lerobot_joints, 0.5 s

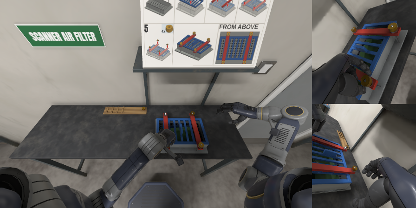R joints 62 38 -21 77 76 -106 -73, 453 -378 181, 21 31 -93, 53 76 38, 65, tips 15 7 124, 21 86 126, 4 87 125, -12 87 122, -28 89 109. L joints -36 5 -14 114 -8 -83 13, 336 -63 101, 0 0 -100, -82 58 0, 6, tips -1 -32 125, 30 -62 126, 7 -45 70, -10 -41 62, -21 -41 56. Torso joints 686. Base. Head 0 49. Camera 111 -2 685, 66 0 -75, 0 -100 0
{"right_j1.pos": 62.4, "right_j2.pos": 37.8, "right_j3.pos": -20.5, "right_j4.pos": 77.2, "right_j5.pos": 76.2, "right_j6.pos": -106.2, "right_j7.pos": -72.7, "right_grip.pos": 67, "right_thumb_x.pos": 14.6, "right_thumb_y.pos": 6.9, "right_thumb_z.pos": 124.4, "right_index_x.pos": 20.7, "right_index_y.pos": 86.2, "right_index_z.pos": 125.6, "right_middle_x.pos": 4.2, "right_middle_y.pos": 86.6, "right_middle_z.pos": 125.2, "right_ring_x.pos": -12.5, "right_ring_y.pos": 86.8, "right_ring_z.pos": 121.9, "right_little_x.pos": -27.9, "right_little_y.pos": 89.1, "right_little_z.pos": 109.3, "left_j1.pos": -35.6, "left_j2.pos": 4.7, "left_j3.pos": -13.9, "left_j4.pos": 114.4, "left_j5.pos": -7.7, "left_j6.pos": -82.7, "left_j7.pos": 13.0, "left_grip.pos": 6, "left_thumb_x.pos": -0.8, "left_thumb_y.pos": -32.3, "left_thumb_z.pos": 124.6, "left_index_x.pos": 30.4, "left_index_y.pos": -62.5, "left_index_z.pos": 125.6, "left_middle_x.pos": 6.8, "left_middle_y.pos": -44.5, "left_middle_z.pos": 70.4, "left_ring_x.pos": -10.2, "left_ring_y.pos": -41.4, "left_ring_z.pos": 62.2, "left_little_x.pos": -21.4, "left_little_y.pos": -40.7, "left_little_z.pos": 56.1, "t1.pos": 686.4, "forward.pos": 0.0, "left.pos": 0.0, "turn_left.pos": 0.0, "pan.pos": 0.1, "tilt.pos": 48.7}

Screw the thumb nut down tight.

{"right_j1.pos": 62.4, "right_j2.pos": 37.8, "right_j3.pos": -20.5, "right_j4.pos": 77.2, "right_j5.pos": 76.2, "right_j6.pos": -106.2, "right_j7.pos": -72.7, "right_grip.pos": 67, "right_thumb_x.pos": 14.5, "right_thumb_y.pos": 6.4, "right_thumb_z.pos": 124.3, "right_index_x.pos": 20.7, "right_index_y.pos": 85.9, "right_index_z.pos": 125.6, "right_middle_x.pos": 4.3, "right_middle_y.pos": 86.6, "right_middle_z.pos": 125.1, "right_ring_x.pos": -12.5, "right_ring_y.pos": 86.6, "right_ring_z.pos": 121.8, "right_little_x.pos": -27.9, "right_little_y.pos": 89.5, "right_little_z.pos": 109.0, "left_j1.pos": -35.6, "left_j2.pos": 4.7, "left_j3.pos": -13.9, "left_j4.pos": 114.4, "left_j5.pos": -7.7, "left_j6.pos": -82.7, "left_j7.pos": 12.9, "left_grip.pos": 6, "left_thumb_x.pos": 16.3, "left_thumb_y.pos": -34.4, "left_thumb_z.pos": 122.6, "left_index_x.pos": 15.7, "left_index_y.pos": -59.9, "left_index_z.pos": 123.7, "left_middle_x.pos": 6.7, "left_middle_y.pos": -44.6, "left_middle_z.pos": 70.5, "left_ring_x.pos": -10.2, "left_ring_y.pos": -41.4, "left_ring_z.pos": 62.3, "left_little_x.pos": -21.3, "left_little_y.pos": -40.8, "left_little_z.pos": 55.6, "t1.pos": 686.4, "forward.pos": -0.1, "left.pos": -0.1, "turn_left.pos": 0.0, "pan.pos": 0.0, "tilt.pos": 48.7}
